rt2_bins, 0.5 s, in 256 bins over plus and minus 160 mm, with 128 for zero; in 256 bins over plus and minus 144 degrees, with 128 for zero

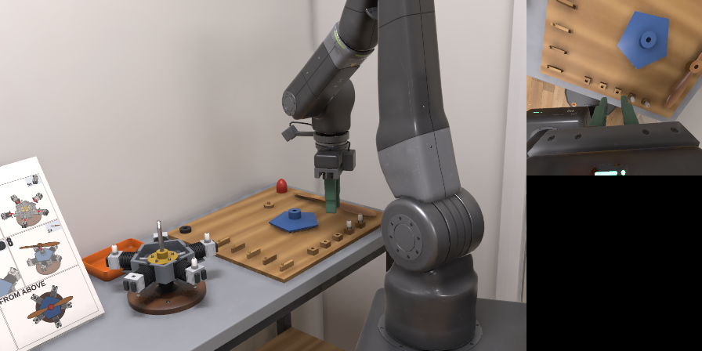R 277 -245 910, 0 1 -100, 3 -100 -1, 24. Base. Camera -26 988 1424, 32 -89 -33, -94 -32 -6

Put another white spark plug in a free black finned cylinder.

0 112 99 111 128 128 128 199 128 128 128
